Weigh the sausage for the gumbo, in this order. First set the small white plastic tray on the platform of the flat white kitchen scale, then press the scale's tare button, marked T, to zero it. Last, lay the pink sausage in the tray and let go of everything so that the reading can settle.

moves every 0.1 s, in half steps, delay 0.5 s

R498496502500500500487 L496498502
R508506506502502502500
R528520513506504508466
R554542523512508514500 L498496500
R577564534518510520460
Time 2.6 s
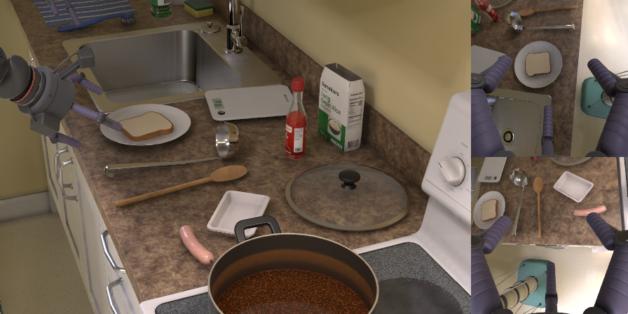C530 R442654552560564548571486431102e357547548 L410651681547564439434480428102e321549715

R589580540520514522460
R593590540521514524460
R591592540520516522470
R589594540520514522479
R587596540520514522500
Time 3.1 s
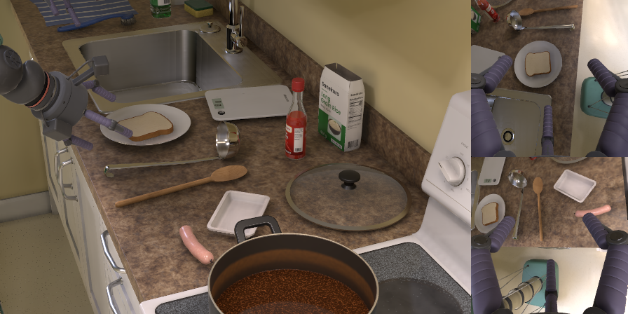C530 R450661555557565550569495428078e365552545 L410651682547564440434480428102e320549715

R587598540520514522500
R583598536518514520500
R575594534516512518500
R561578525512510514500
R544556521510508510500
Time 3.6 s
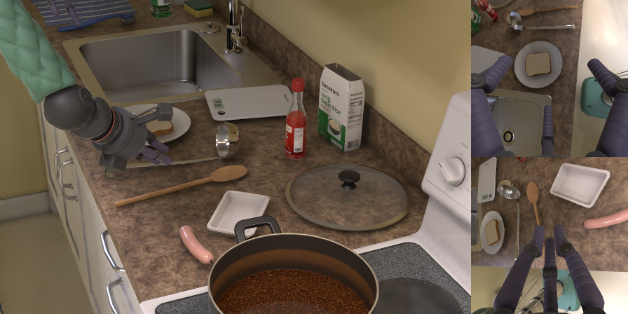C530 R470681564550567555561518423016e387571542 L410651681547564440434480428102e320549714

R526532513506506506500
hold
hold
hold
hold
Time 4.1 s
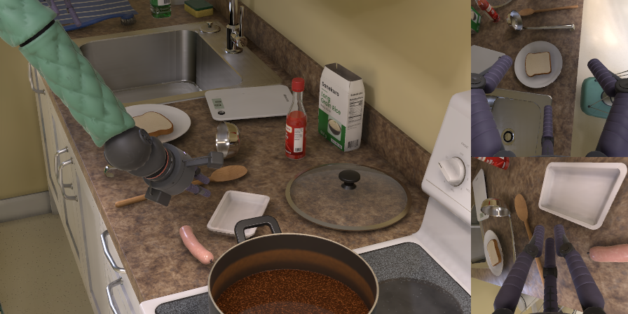C530 R486701570545567559551535421016e403592543 L411651681547564440434480428102e320549714

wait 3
R496492502
hold
R496492502
hold
R496496500
hold
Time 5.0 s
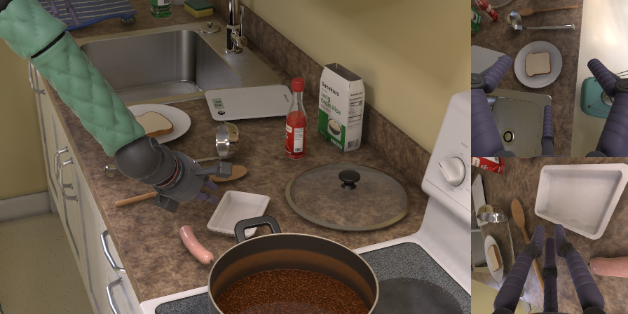C530 R488703571545567559549537421016e404594544 L410651681547564439434480428102e320549714

hold
R504510506
R514528512
R522542516
R524546517 L498498502
R520538514
R514528512500502500491
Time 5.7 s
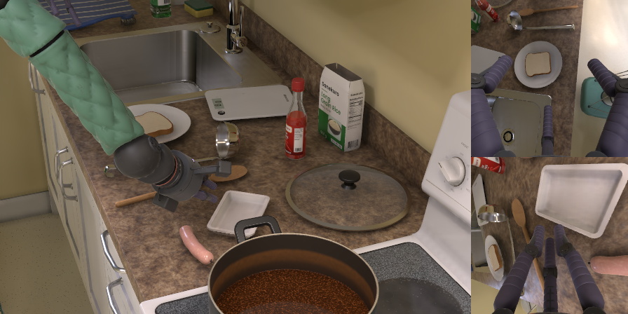C530 R487702571545567559549537421016e404594544 L410651681547564439434480428102e320549714

R506516508
R500508504
R498502502
hold
hold
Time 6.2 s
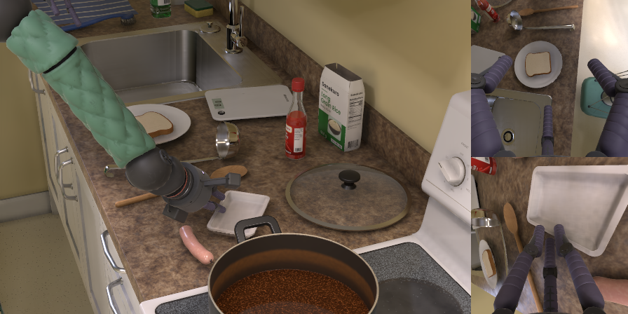C530 R492711574545567559549537421016e409604546 L411651681547564440434480428102e320549714

hold
hold
R498480502
R498460502
R498436502
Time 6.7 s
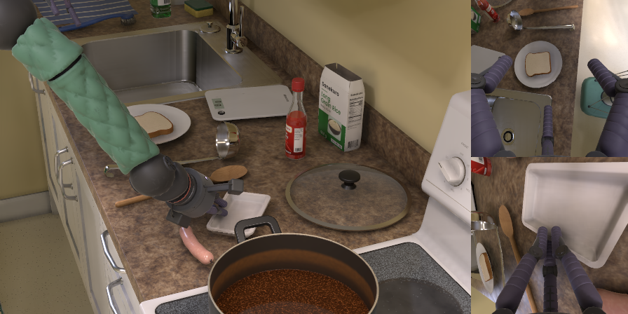C530 R493713574545567559549537421007e409605546 L410651682547564439434480428102e320549714

R496428500
R496436500
R496452500
R498472502
R498486502
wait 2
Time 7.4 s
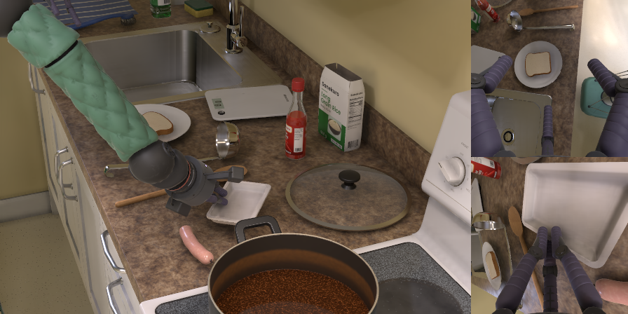C530 R493704574545567559548537421007e407596546 L410651682547564439434480428102e320549715

hold
R492484520
R485470542500502500500
R478450572500504500500
R472436591500506500500
R468428605500506500500
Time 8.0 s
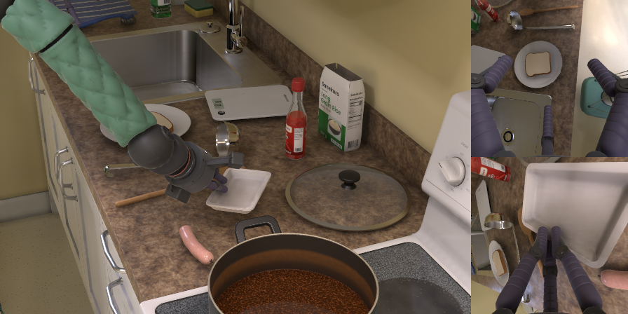C530 R493700574545567559549537421007e406594546 L410651681547564439434480428102e320549714

R468430611500506500500
R471436615500506502500
R477442620500508502500
R483452626502508502500
R489462630502508500500
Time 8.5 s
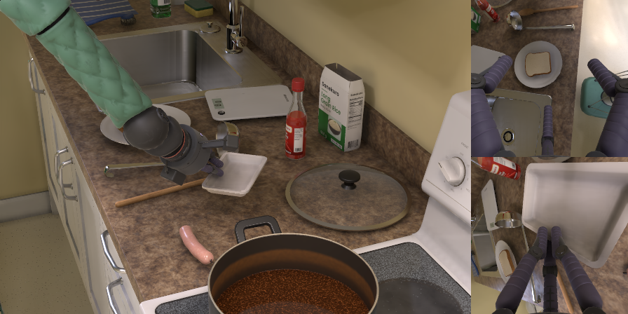C530 R490692586546567558547537420007e403583552 L410651682547564439434480428102e320549715

R495472632502508500500
R501480632502508500500
R505486632502508500500
R509490632500508500500
R509492632500508502500
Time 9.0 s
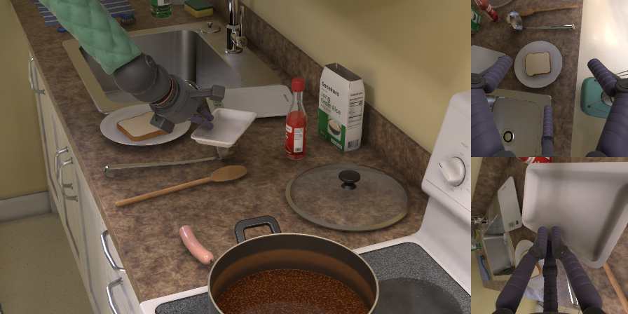C530 R485680612549567555541538417007e399572565 L410651682547564439434480428102e320549714

R509492632500510502500
R511496630502510500500
R515502630502510500500
R519512628502508500500
R525520627502508500500
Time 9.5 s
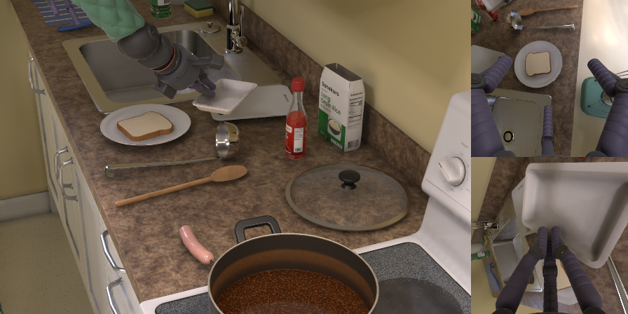C530 R486677640552567552536538415007e401574581 L410651682547564440434480428102e320549714

R533532621500508500500
R538542615502508500500
R544550609500508500500
R546554601502508500500
R546558593502508500500
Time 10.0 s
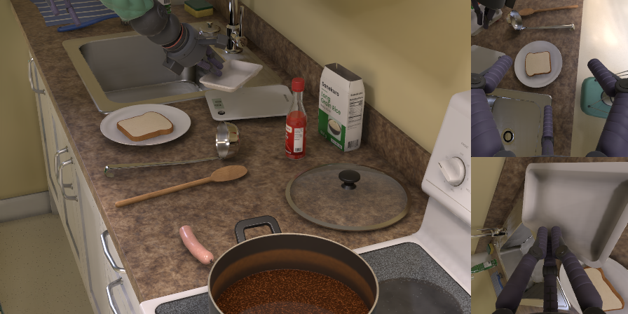C530 R490678669554568549530539413007e402583600 L410651682547564440434480428102e320549714

R542560585502508498500
R533566565e517606566
R521572540500504498500e507602548
R512566516e503586528
R506556502
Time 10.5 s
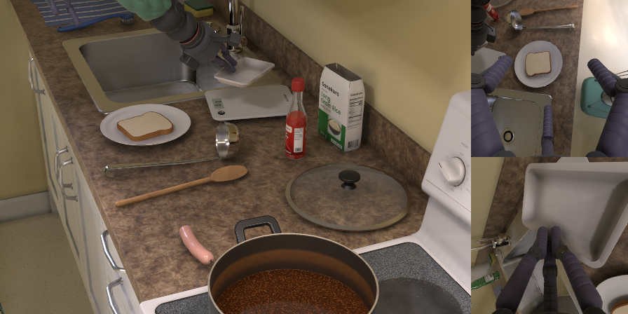C530 R499689693556569546524540412007e409600619 L410651682547564440434480428102e320549714

R502538494
R500526494500500498510
R498514496
hold
hold
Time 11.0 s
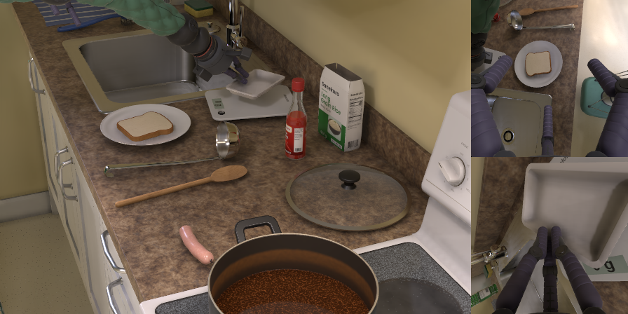C530 R504704705558569545521540411007e411619629 L410651682547564439434480428102e320549714

hold
hold
hold
hold
R488478492
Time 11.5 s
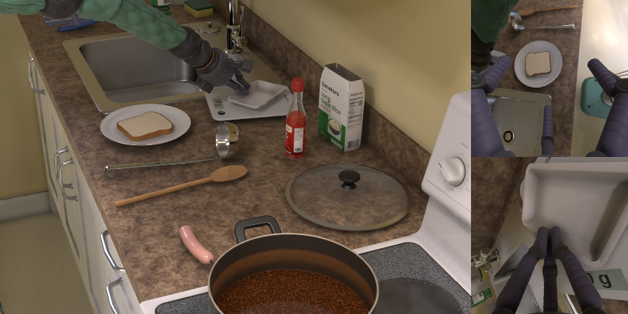C530 R505709705558568545522540411008e411623630 L410651682547564439434480428102e320549714

R480460484
R473446467498498496500
R469446453496498490500
R465460443492496486500e453478459
R467472439490494480500e445500459
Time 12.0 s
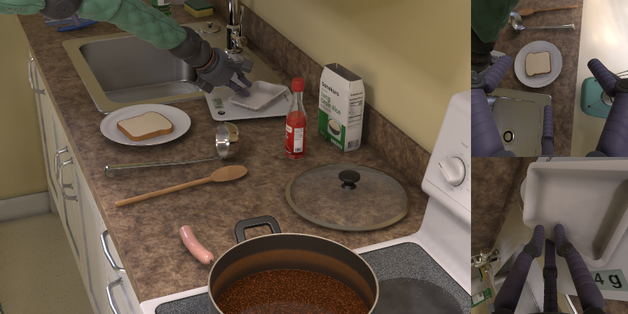C530 R505709705558568545522540411017e410622629 L410651682547564439434480428102e320549714

R469486435488492478500e443516459
R471498433488492478500e435534459
R477502441488494480500e443536467
R481504452490496484500e455532475
R485506464492496488500e468528483
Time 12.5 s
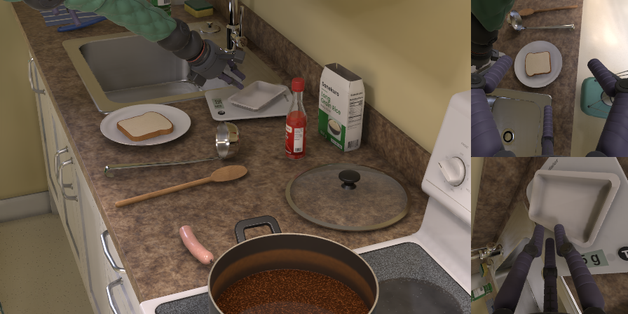C530 R500700697562566544525536410017e402615622 L410651682547564439434480428102e320549714

R487508466494498490500e474520483
R487506468494498490500e478512484
R489516472496498490500e490514488
R490532482496498492500e500522496
R494542490e510526502
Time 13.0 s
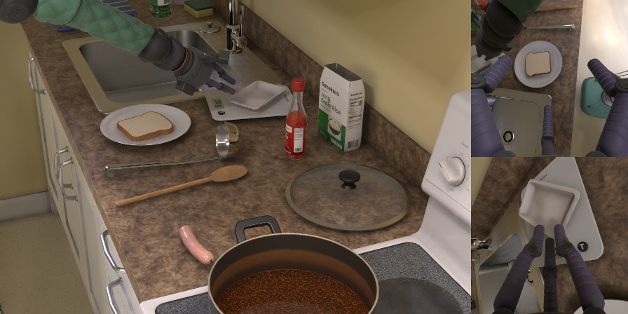C530 R495699685569559542534524409017e390621614 L410651682547564439434480428102e320549714

R494540496e510528506
R498526498e512520506
R498516498e508514504
R498510498e506508502
Re506510504
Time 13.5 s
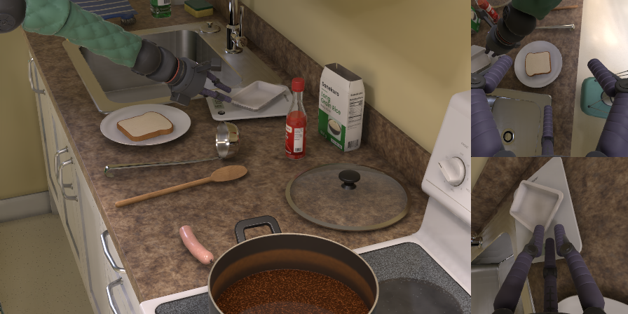C530 R493704680572556541537518409017e387625612 L410651682547564439434480428102e320549714

hold
hold
hold
R498478496e514470496
R498452492498500500503e522436490
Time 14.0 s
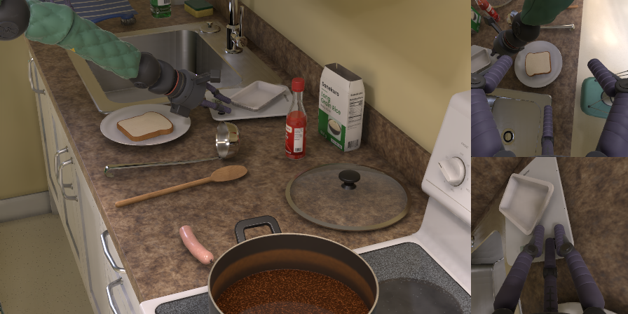C530 R493709679572556541537518409017e388628613 L410651682547564439434480428102e320549714

R497420470492502502500e528394479
R493400444484504504505e527366467
R488402414474506507500e525354457
R482416396468506511507e527356453
R481430380462508513500e525362451
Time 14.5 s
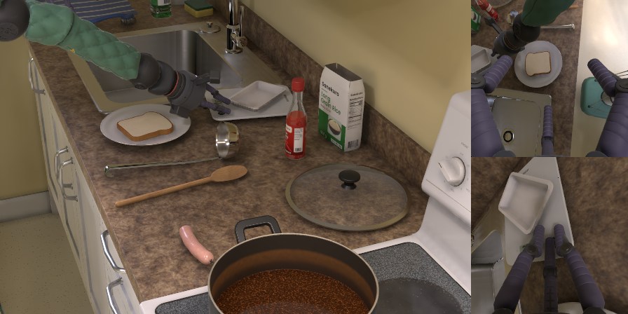C530 R492708679572556541537518409017e389624612 L410651682547564439434480428102e320549714

R481440370460510515503
R479450364458510515500
R477460359456510515504
R477478355454510517500
R477488353454512517504
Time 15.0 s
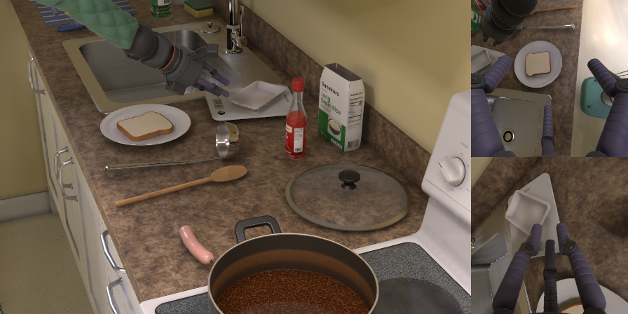C530 R491690665571564530534506406026e393595603 L410651682547564439434480428102e320549714

R479498352454512517500
R477502353454512515503
R479504352454512515500
R477506353454512515504
R477512353454512515500
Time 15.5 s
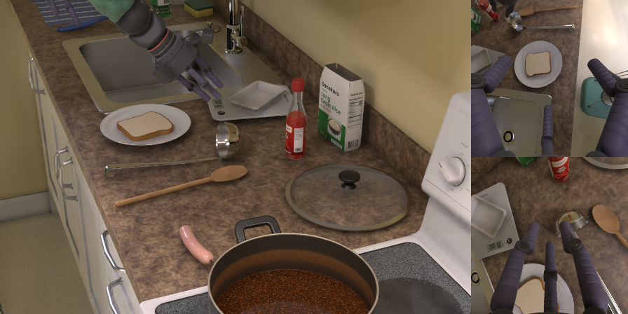C530 R487681636565576503528479406036e395576593 L410651682547564439434480428102e320549714

R477520357454512515500
R479534360454510515500
R479544364456510513500
R481558370458510513500
R481566376460510511500
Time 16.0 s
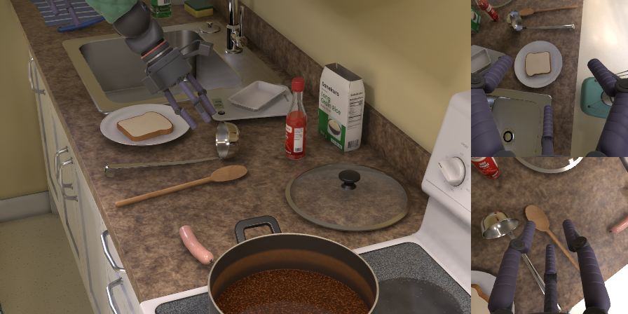C530 R483682605555578472524452416045e397574586 L410651682547564439434480428102e320549714

R482570386464510511500
R482566396466508511500
R486554418474506509500
R487538442480504506500
R491520468
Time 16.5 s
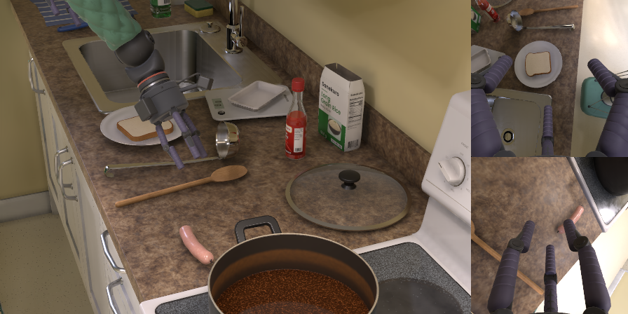C530 R479691576545570444525430433045e402583581 L410651682547564439434480428102e320549714

hold
R496500498
hold
hold
hold
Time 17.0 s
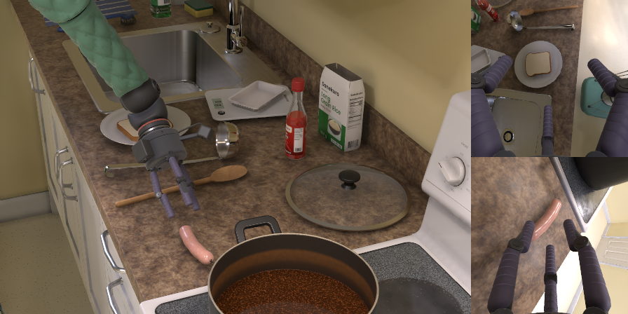C530 R476703557537559429527420447045e408596577 L410651682547564440434480428102e320549714

R504506488
R510516478
R517524466
R519528464
R517526464
R515522468
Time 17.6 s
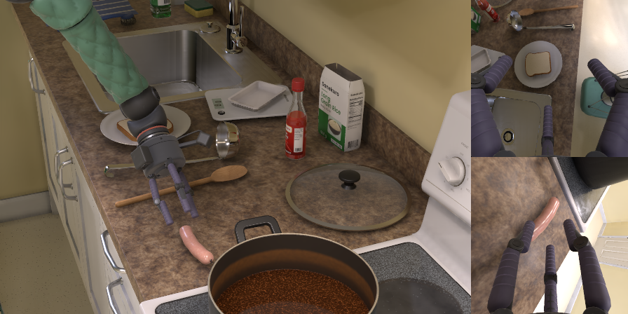C530 R476704556537559428527419448045e408597577 L410651682547564439434480428102e320549714

R511516474
R506510482500498500481
R502506490
R500502496
hold
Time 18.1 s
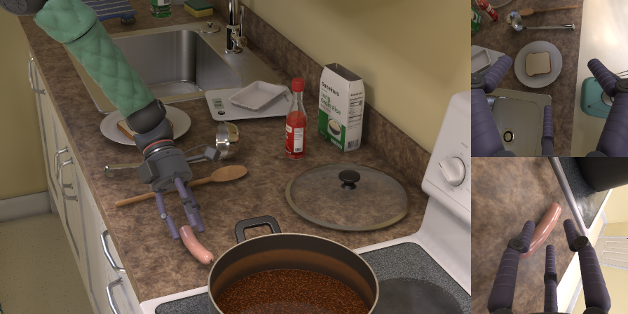C530 R480710550537559428527419448045e410603574 L410651682547564439434480428102e320549714

hold
hold
hold
hold
hold
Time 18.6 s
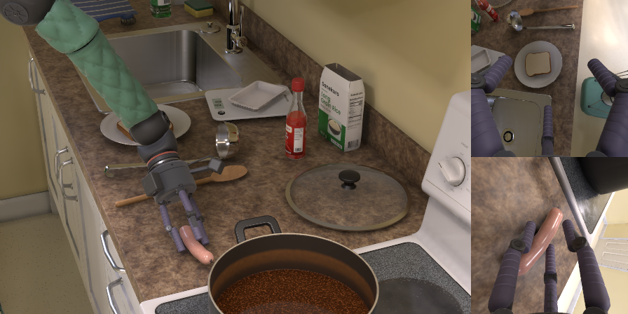C530 R482712546538559428527419448031e410605573 L410651682547564439434480428102e320549714

R498478500
R498460500
R498436500
R496428500
R496436500
R498452500
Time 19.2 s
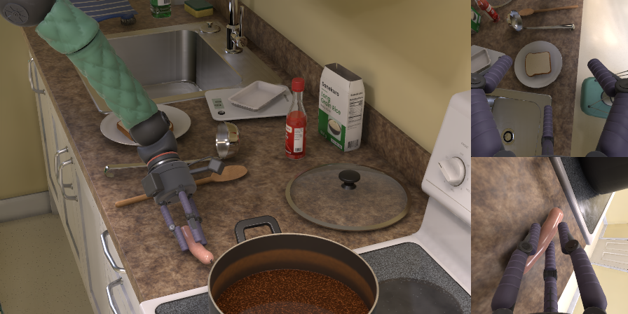C530 R481712546538559428527419448028e410605573 L410651682547564439434480428102e320549714

R498472502
hold
hold
hold
hold
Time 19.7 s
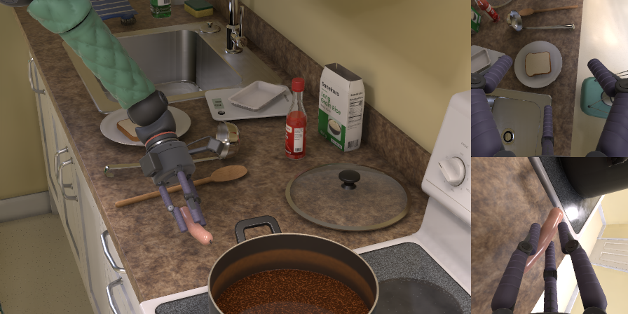C530 R481700546538559428527419448029e407595572 L410651682547564439434480428102e320549714

R498496500e492514506
Re486518508
R498496500
Re484518508
Re482518508
R500490514500496500500
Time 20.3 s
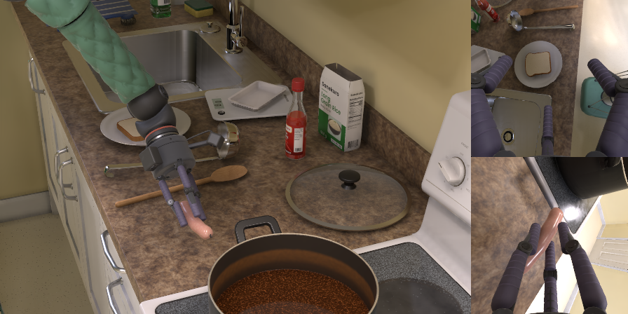C530 R481699547538559428527419448029e407594572 L410651682547564439434480428102e320549714

R505480536500488500500
R515468566500474500500
R522458594500462500500
R526452613500456500500
R525450623500452500500
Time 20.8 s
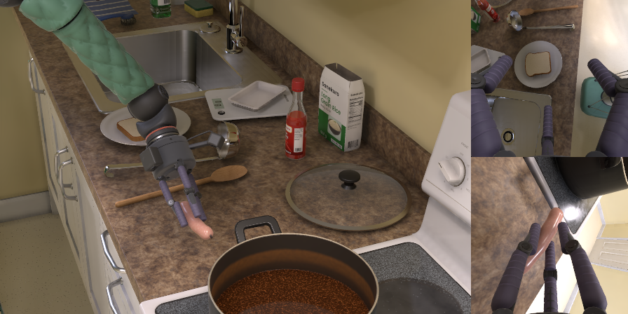C530 R482699546538559428527419448029e403597573 L410651682547564439434480428102e320549714

R527452623500452500500
R529456623500450498500
R527462623500450500500
R525468625500450500500
R525474625500452500500
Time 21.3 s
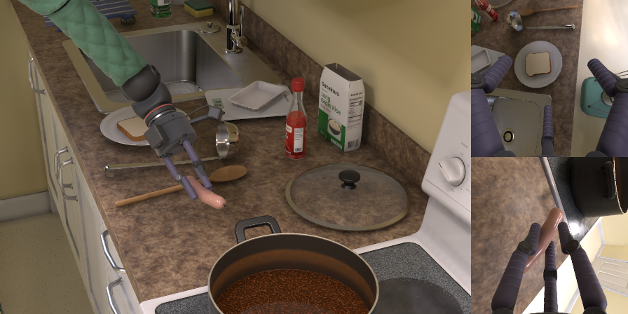C530 R486691566555559440540419457029e399590579 L410651682547564439434480428102e320549714

R527480623502452498500
R527486623502452498500
R527490623500450500500
R525490625500450500500
R525490625500450500500
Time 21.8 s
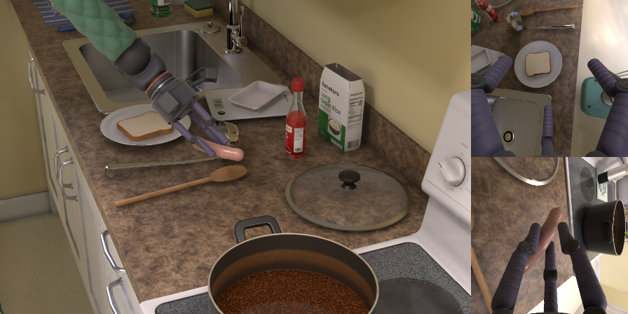C530 R493684593572559464553419474029e396584584 L410651682547564439434480428102e320549714

R523490625502450500500
R525490623502450500500
R523492623502450500500
R525492623502450498500
R523496623500452498500
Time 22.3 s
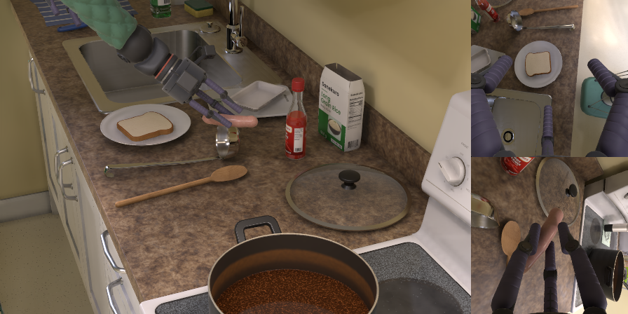C530 R499682620580559492559419495029e397585590 L410651682547564439434480428102e320549714

R523500625500452498500
R521504618500454500500e513560540
R520508606502456500500e505578538
R518512598502458500500
R518516598502458500500e501614548
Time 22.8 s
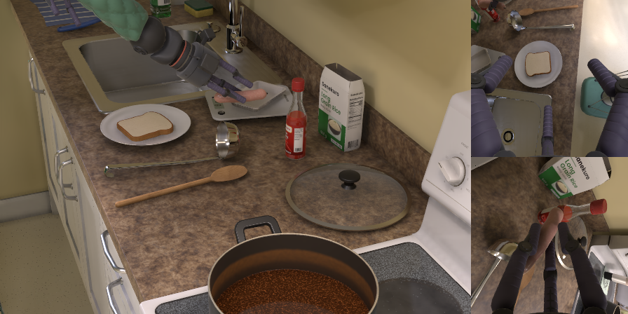C530 R504681646578559521557419515029e401589596 L410651682547564440434480428102e320549714

R518522604500458500500e509618556
R518524606502458498500e525606557
R518528604502458498500e543594557
R518530596502460498500e553580553
R516532584502466500500e551576551
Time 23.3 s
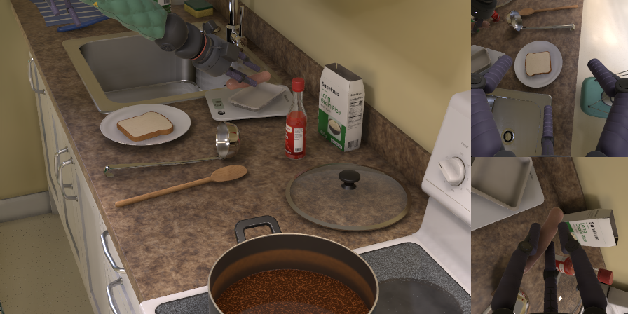C530 R509684670567559545549419533029e402604604 L410651682547564439434480428102e320549714

R510538572502470500500e543580547
R505552548502480500500e529586539
R501566528502488498500e517582526
R500564508e510570516
R498550500
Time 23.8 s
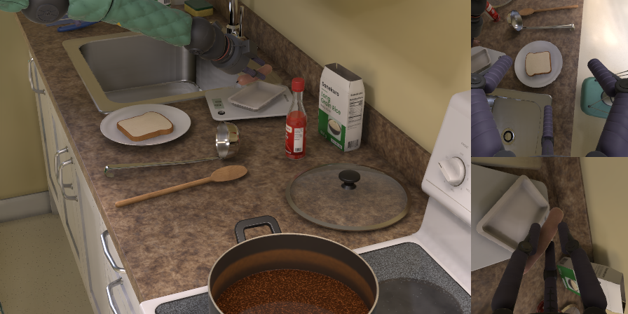C530 R513691692551559563537419546029e410622616 L410651682547564440434480428102e320549714

R498532496
R498522496500500500509
R496514496500500500500
hold
hold
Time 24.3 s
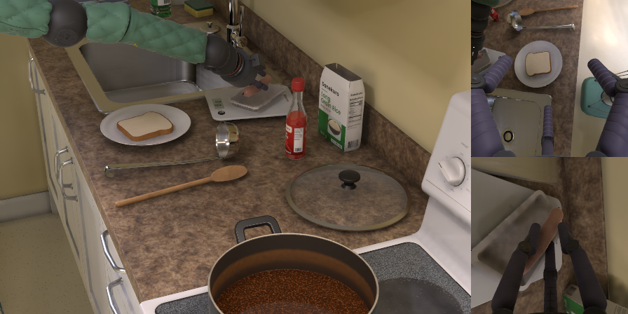C530 R514703699544559568532419549029e414636621 L410651682547564439434480428102e320549714

hold
hold
hold
hold
hold
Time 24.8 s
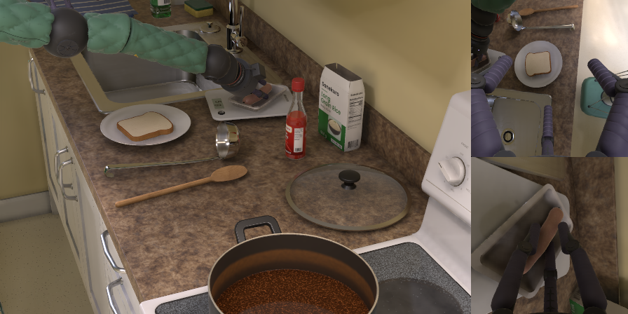C530 R515707699544558568532419549038e414640622 L410651682547564439434480428102e320549714

hold
R494496494
hold
hold
hold
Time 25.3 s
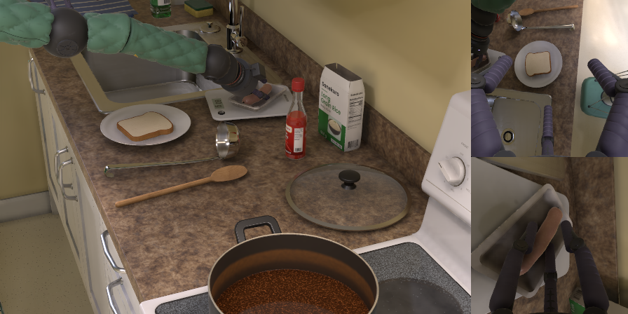C530 R515707699544558568532419549038e414640622 L410651682547564439434480428102e320549714

hold
R490474490
R482452480
R475430467
R465426459
R457430451500500500523
R445436445e479400448
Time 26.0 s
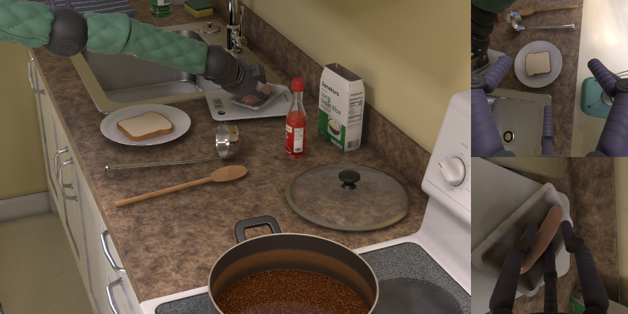C530 R514707699544559568532419549038e414639621 L410651682547564439434480428102e320549714

R435444439500500502540e477394441
R425444430500498502539e473392435
R420442424500498502540e465392431
R418440422e459402433
R422442426500500500508
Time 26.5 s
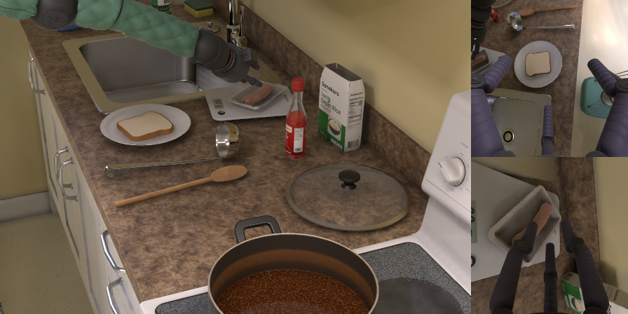C530 R508692690545558568532419548041e410618612 L410651682547564439434480428102e320549714

R435454441
R453468457
R473482475
hold
R494496496
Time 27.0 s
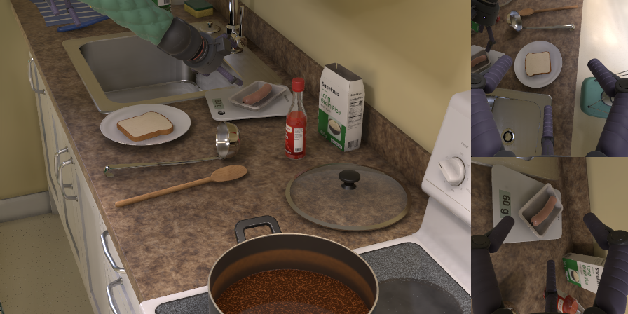C530 R492680675545558568532418548102e401596598 L410651682547564439434480428102e320549714

hold
hold
hold
hold
R500496500
